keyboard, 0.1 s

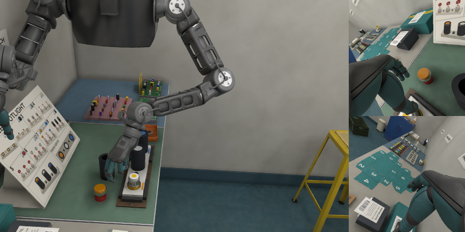R -409 463 634, 0 100 0, -3 0 -100, 96, tips 15 -12 123, 21 106 124, 4 106 125, -13 107 122. L -158 704 854, 0 100 1, 51 0 86, 61, tips 15 -9 125, 24 -85 125, 6 -85 125, -10 -40 65. Base. Camera 1626, 2 48 87, 100 -5 0

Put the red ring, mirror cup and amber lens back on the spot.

L> a17 s5 q2
